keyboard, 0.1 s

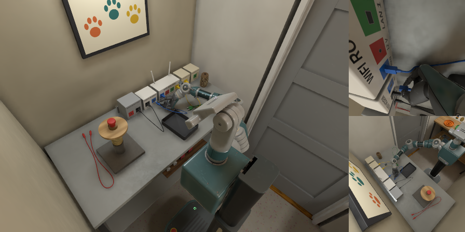R -83 916 987, -99 5 -16, 6 100 -6, 0, tips 15 35 124, 17 56 125, 6 45 63, -10 42 56, -22 42 51. Base. Camera 961, 2 73 69, 100 -2 0

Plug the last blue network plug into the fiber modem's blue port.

> a2 r1 w2 k2 l1 x1
